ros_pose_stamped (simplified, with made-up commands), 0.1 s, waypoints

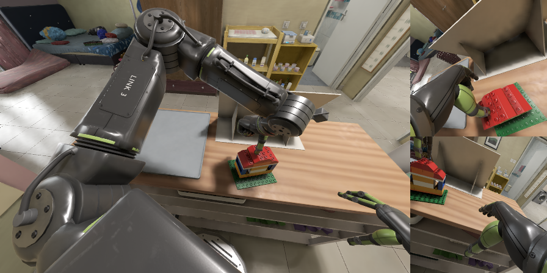R 390 -242 72, 16 39 -91, 91 31 29, 96, tips 15 -12 123, 21 106 124, 4 106 125, -13 107 122, -28 104 102. L 443 82 149, 2 1 -100, -73 -68 -2, 54, tips 14 1 124, 15 -91 126, 6 -43 74, -10 -40 66, -22 -39 60. Base. Head 33 47. Camera 85 42 510, 57 38 -73, 55 -84 0
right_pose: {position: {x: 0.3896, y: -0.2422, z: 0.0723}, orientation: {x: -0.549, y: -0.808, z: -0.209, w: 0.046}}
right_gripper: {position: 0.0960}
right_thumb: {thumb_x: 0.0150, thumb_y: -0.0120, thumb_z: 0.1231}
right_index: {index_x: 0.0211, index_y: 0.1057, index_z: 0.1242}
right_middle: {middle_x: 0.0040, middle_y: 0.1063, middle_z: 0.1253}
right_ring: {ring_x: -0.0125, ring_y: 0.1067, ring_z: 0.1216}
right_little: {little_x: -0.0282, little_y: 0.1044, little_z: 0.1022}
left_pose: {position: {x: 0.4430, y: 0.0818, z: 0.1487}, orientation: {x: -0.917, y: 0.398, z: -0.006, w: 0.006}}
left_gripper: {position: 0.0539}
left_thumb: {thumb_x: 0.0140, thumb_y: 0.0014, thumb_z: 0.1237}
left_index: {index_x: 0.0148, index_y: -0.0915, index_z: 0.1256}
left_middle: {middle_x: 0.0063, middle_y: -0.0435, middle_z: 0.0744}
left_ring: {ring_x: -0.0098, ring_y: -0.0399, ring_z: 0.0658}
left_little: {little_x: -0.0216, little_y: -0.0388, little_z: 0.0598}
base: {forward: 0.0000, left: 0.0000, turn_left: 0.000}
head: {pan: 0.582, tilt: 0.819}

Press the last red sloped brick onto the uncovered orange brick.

right_pose: {position: {x: 0.3902, y: -0.2420, z: 0.0723}, orientation: {x: -0.549, y: -0.808, z: -0.207, w: 0.046}}
left_pose: {position: {x: 0.4415, y: 0.0845, z: 0.1307}, orientation: {x: -0.918, y: 0.396, z: -0.014, w: 0.025}}
left_gripper: {position: 0.0389}
left_thumb: {thumb_x: 0.0170, thumb_y: -0.0077, thumb_z: 0.1247}
left_index: {index_x: 0.0148, index_y: -0.0927, index_z: 0.1254}
left_middle: {middle_x: 0.0063, middle_y: -0.0433, middle_z: 0.0734}
left_ring: {ring_x: -0.0099, ring_y: -0.0399, ring_z: 0.0657}
left_little: {little_x: -0.0214, little_y: -0.0387, little_z: 0.0598}
base: {forward: -0.0003, left: -0.0005, turn_left: 0.000}
head: {pan: 0.574, tilt: 0.819}
